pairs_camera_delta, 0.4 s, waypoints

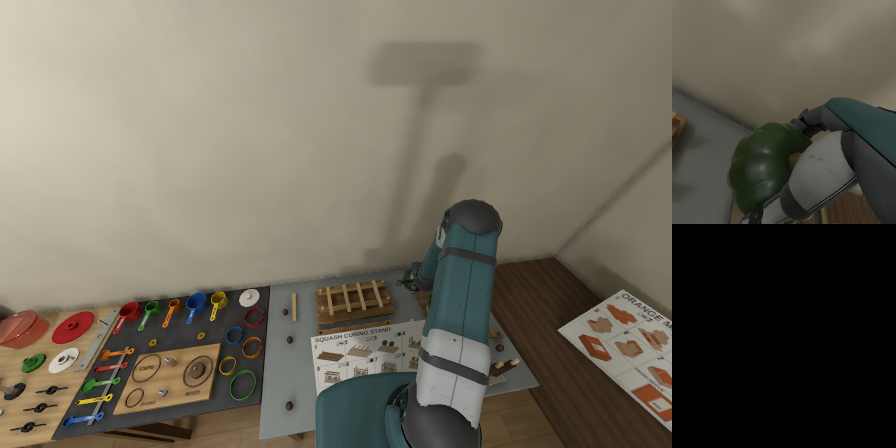R 339 243 973, 12 68 73, 24 -73 64, 92, tips 17 -7 124, 22 99 124, 4 100 125. Base. Camera 1033, 0 -73 -68

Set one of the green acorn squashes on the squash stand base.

position x=-110 y=+14 z=+0 rotation rx=+0.3 ry=-8.0 rz=-6.3 grip=-14 thumb thumb_x=+0 thumb_y=+39 thumb_z=+1 index index_x=-2 index_y=-27 index_z=+1 middle middle_x=+0 middle_y=-15 middle_z=-1 | base forward=+0 left=+0 turn_left=+0.0
